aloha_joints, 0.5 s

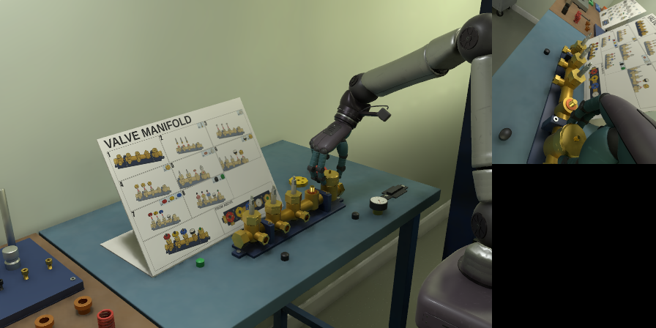R joints 36 26 20 93 30 68 -106, 501 -49 85, -1 0 -100, 25 97 -1, 40, tips 15 17 124, 24 72 125, 7 72 125, -10 41 56, -22 41 51. Torso joints 604. Base. Camera -217 966 632, 65 -65 -38, -71 -70 -1
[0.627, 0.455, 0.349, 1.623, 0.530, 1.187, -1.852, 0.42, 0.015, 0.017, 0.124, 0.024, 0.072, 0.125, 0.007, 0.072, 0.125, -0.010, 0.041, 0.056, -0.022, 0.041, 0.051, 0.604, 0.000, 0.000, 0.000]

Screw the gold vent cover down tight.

[0.471, 0.162, 0.214, 1.993, 0.604, 0.496, -1.002, 0.26, 0.016, 0.039, 0.120, 0.022, 0.059, 0.122, 0.006, 0.062, 0.122, -0.010, 0.043, 0.056, -0.021, 0.040, 0.052, 0.604, 0.000, 0.000, 0.000]
